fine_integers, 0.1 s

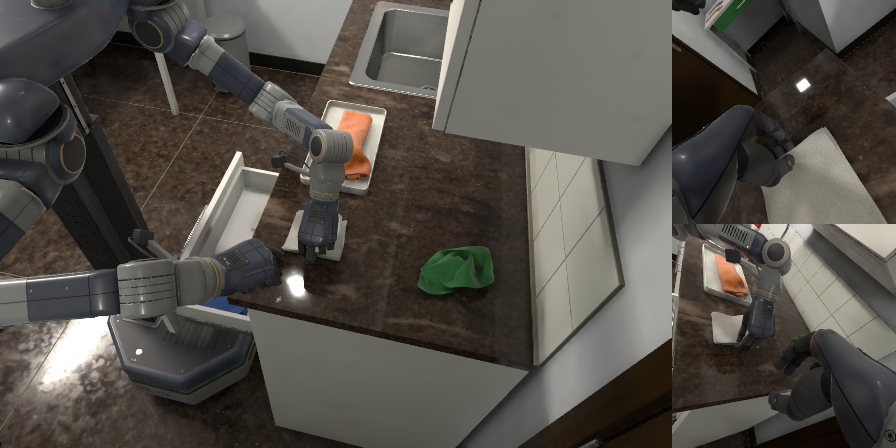R 460 -272 1078, 15 22 -96, 55 79 26, 29, tips 14 25 125, 24 69 126, 6 69 125, -10 40 66, -21 39 60. L 501 -94 930, 0 6 -100, -1 100 6, 0, tips 16 -43 122, 23 -57 125, 6 -56 124, -10 -43 56, -22 -42 51. Base. Camera 658 -655 1761, -11 61 -79, 97 23 3
45977,-27239,107838,9037,29012,3895,2938,1450,2477,12450,2353,6919,12550,633,6910,12544,-991,4013,6583,-2135,3881,5951,50128,-9394,92984,183,-31383,-904,0,1576,-4255,12232,2293,-5749,12463,630,-5647,12390,-988,-4297,5591,-2179,-4157,5078,0,0,0

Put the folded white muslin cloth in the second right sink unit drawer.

45980,-27247,107836,9036,29011,3890,2960,1465,2477,12454,2348,6848,12547,628,6834,12538,-995,4022,6511,-2090,3896,5941,50052,-9189,94012,203,-31376,-879,46,1673,-5558,11702,2175,-4964,12165,580,-4982,12081,-1000,-4321,5578,-2143,-4158,5068,-19,1,3
